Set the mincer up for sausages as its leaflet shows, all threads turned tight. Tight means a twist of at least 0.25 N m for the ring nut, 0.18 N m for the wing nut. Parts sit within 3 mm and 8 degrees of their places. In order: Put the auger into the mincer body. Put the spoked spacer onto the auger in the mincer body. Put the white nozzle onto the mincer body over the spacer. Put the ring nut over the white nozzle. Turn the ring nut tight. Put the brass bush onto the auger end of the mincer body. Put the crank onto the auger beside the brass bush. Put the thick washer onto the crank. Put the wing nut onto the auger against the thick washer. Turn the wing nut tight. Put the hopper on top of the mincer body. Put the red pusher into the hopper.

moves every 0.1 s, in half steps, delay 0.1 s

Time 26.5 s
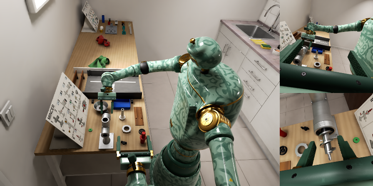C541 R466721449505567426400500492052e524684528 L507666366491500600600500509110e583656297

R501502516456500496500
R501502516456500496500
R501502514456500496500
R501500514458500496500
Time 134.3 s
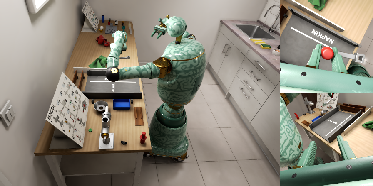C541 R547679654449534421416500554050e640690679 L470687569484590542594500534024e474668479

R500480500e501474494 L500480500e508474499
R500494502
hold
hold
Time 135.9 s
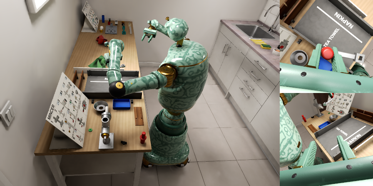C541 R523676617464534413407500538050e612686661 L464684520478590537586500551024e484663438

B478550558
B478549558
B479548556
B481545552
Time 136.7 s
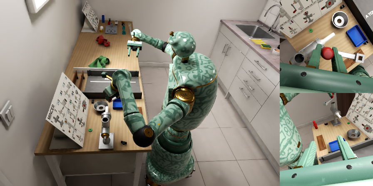C541 R501676551492534406400500508050e572686618 L473684440468590530567500574024e518663366

B494515518
B497507508
hold
L502498504
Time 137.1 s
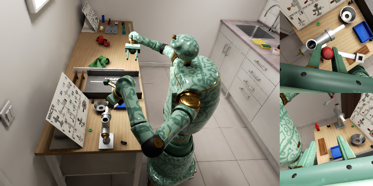C541 R499675541496534406400500504050e566686609 L476684429466590528564500577024e526663355

hold
hold
hold
hold
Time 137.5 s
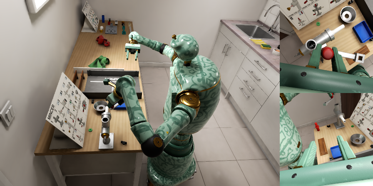C541 R499676541496534406400500504050e566686609 L476684429466590528564500577024e526663355

hold
hold
L512510503
L522528506
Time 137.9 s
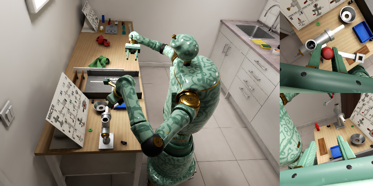C541 R499676541496534406400500504050e566686609 L476684429466590528564500577024e526663355

L527558508
L529586509
L527602508
L525604508
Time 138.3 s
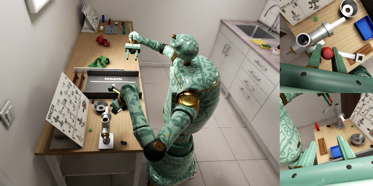C541 R499676541496534406400500504050e566686609 L483702431466590528564500577024e530670352

L522604506
L520606506
L518606504
L514602503
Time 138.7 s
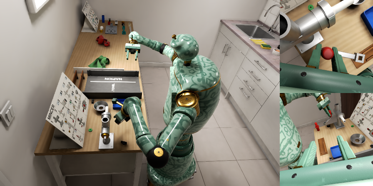C541 R499676541496534406400500504050e566686609 L487725432466590528564500577024e534679351

L510584501500500502500
L506560501
L502532500
hold
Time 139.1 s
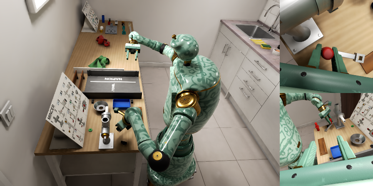C541 R499676541496534406400500504050e566686609 L488738433466590528564500577024e536685351

hold
hold
L500508500
L500522500500502500500
L500536500502502500500
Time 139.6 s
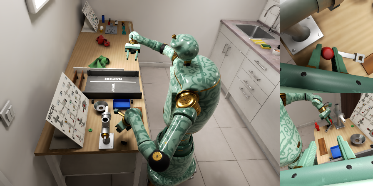C541 R499676541496534406400500504050e566686609 L488741433466590528564500577024e536686351

L500542500502502502500
L500540500
L500532500
L500520500
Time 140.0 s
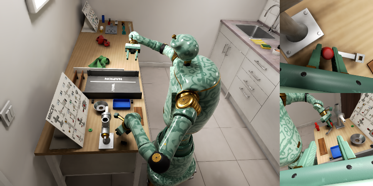C541 R499676541496534406400500504050e566686609 L488749433466589529565500576024e537690352

L502512500
L502508500
hold
L500504498
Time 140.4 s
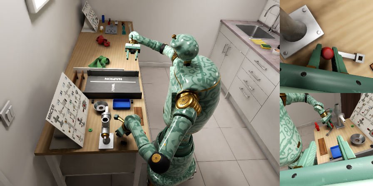C541 R499676541496534406400500504050e566686609 L488751433465589529565500576024e537691352

hold
hold
L500504498500502500520
hold
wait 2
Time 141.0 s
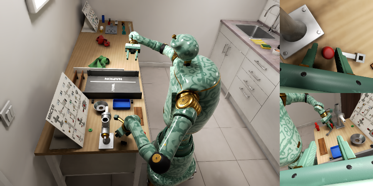C541 R499676541496534406400500504050e566686609 L488752433466589530565500576044e538691352

L502490500
L502478500
L500460500e494478496
L500444502500498500500e490472495
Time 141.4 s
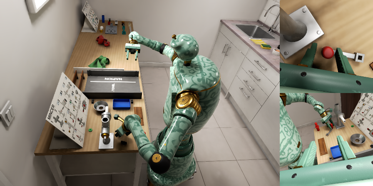C541 R499676541496534406400500504050e566686609 L488750433466589530565500576044e538690352

L504438504494510499500
L507442507482530500500
L513456513472550502500
L524474524466566501500
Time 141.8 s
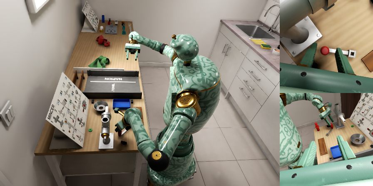C541 R499676541496534406400500504050e566686609 L488738433468591528572504569044e534684351

L531490533464574499500
L539502541464578497500
L540512546466580495500
L540520546470580493500
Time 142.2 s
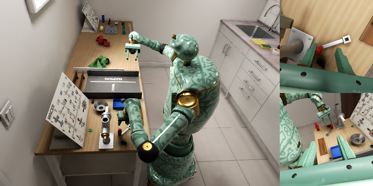C541 R499676541496534406400500504050e566686609 L494735440480596518596516521044e522680360

L539526541475580490500
L535532533477580488500
L526532522481572486500
L515526513487556489500
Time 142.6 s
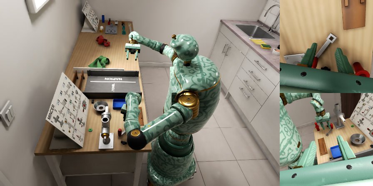C541 R499676541496534406400500504050e566686609 L502740449494600506592508461044e511678373

L508518505493536493500
L504508500496516498500
hold
hold
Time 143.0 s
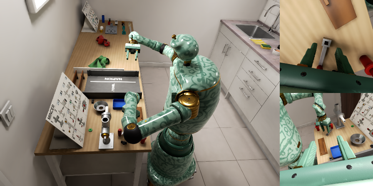C541 R499676541496534406400500504050e566686609 L504744450501600500577499436044e507677379

L500520500500502498500
L500542498
L500548498500502500500
L500542498
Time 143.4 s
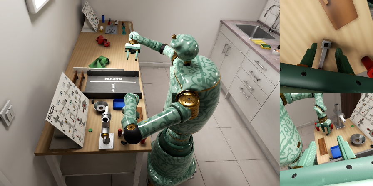C541 R499676541496534406400500504050e566686609 L504749450502600499576498435044e507680379

L502530500
L502520500
L500510500
hold
